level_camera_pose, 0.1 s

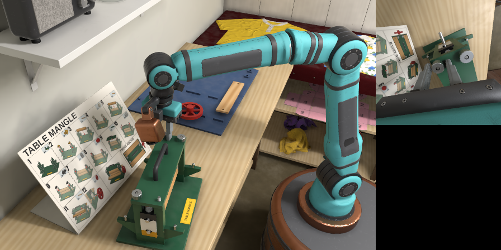R -70 731 902, 0 100 0, 92 0 -40, 33. Base. Camera 934, 1 61 79, 100 -1 0
R483683475500600500592500460033 B500500500

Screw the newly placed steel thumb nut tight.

R483683475500600500592500461033
